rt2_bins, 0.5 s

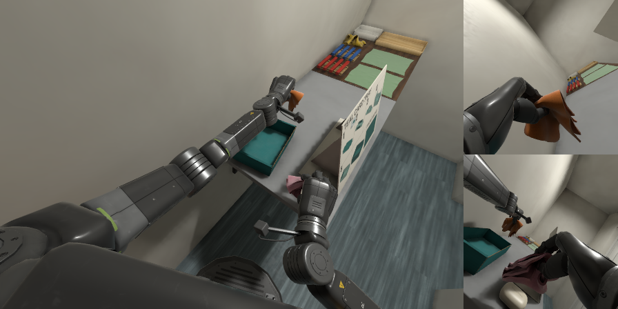R 370 -124 962, 74 -10 -67, 66 -9 74, 2, tips 12 40 123, 27 54 126, 3 59 127, -13 52 122, -27 51 109. L 752 -45 990, 73 -21 -65, -63 17 -76, 3, tips 18 -36 125, 21 -55 127, 3 -53 126, -12 -47 121, -28 -49 110. Base. Head 14 52. Camera 69 17 1431, 59 15 -80, 24 -97 0

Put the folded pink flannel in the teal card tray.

0 128 128 128 128 128 128 255 128 128 128 128 128 128 128 128 128 128 128 128 128 128 128 127 129 127 128 128 128 255 128 128 128 128 128 128 128 128 128 128 128 128 128 128 128 128 128 128 128 128
